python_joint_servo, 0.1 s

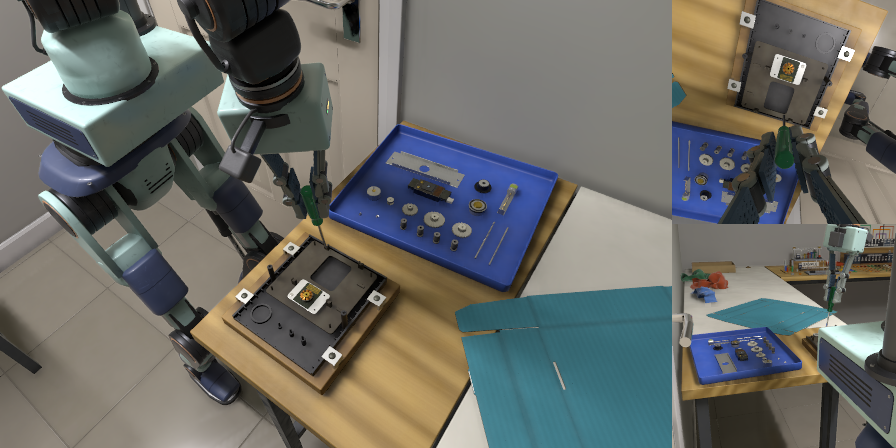R joints 23 20 13 117 7 45 46, 443 -40 183, 0 16 -99, -87 -48 -8, 16. Torso joints 388. Base. Camera 701 -335 585, -39 52 -75, 84 54 -6
arm.servo_j([0.404, 0.357, 0.230, 2.034, 0.116, 0.789, 0.795])
arm.gripper.move(0.016)
torso.move(0.388)
base.move(0.000, 0.000, 0.000)

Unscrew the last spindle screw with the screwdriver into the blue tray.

arm.servo_j([0.293, 0.331, 0.090, 2.053, 0.051, 0.764, 1.214])
arm.gripper.move(0.000)
